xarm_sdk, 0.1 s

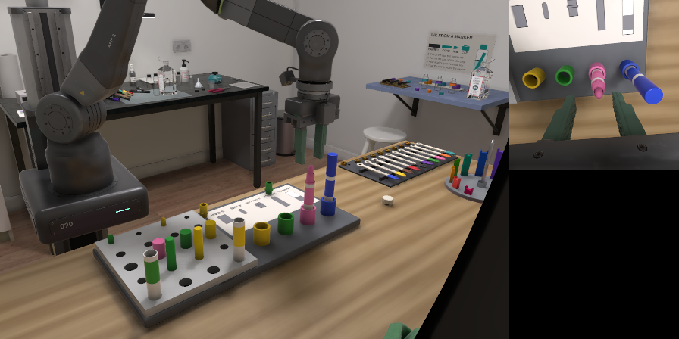R 499 360 178, 0 0 -100, -6 100 0, 43. Camera 1061 -174 464, -75 53 -39, 57 82 1
arm.set_servo_cartesian([498.8, 360.1, 177.7, 179.8, 0.0, -176.7])
arm.set_gripper_position(331)

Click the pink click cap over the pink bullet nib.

arm.set_servo_cartesian([495.4, 326.8, 197.2, 179.8, 0.0, -176.8])
arm.set_gripper_position(261)
